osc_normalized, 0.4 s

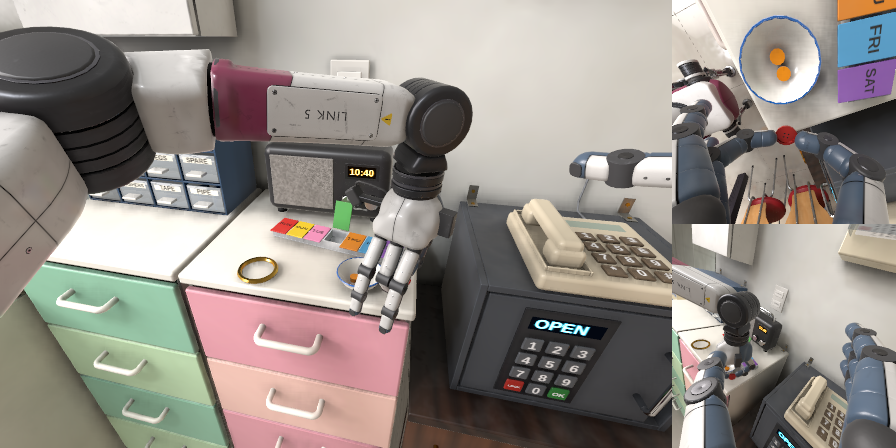R 518 -170 287, 81 58 -7, 56 -74 38, 126, tips 0 -75 145, 23 74 147, 0 74 147, -23 74 147. L 594 6 32, 1 1 -100, 90 -43 1, 17, tips 0 20 129, 23 -83 143, 0 -15 130, -23 -83 143. Camera 223 20 338, 84 19 -50, 22 -98 0

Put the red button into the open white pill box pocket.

[0.000, 0.000, 0.000, 0.000, 0.000, 0.000, -1.00, 0.000, 0.000, 0.000, 0.000, 0.000, 0.000, 0.000, 0.000, 0.000, 0.000, 0.000, 0.000, 0.110, 0.146, 0.196, 0.117, -0.138, -0.359, 0.96, 0.000, 0.000, 0.000, 0.000, 0.000, 0.000, 0.000, 0.000, 0.000, 0.000, 0.000, 0.000]
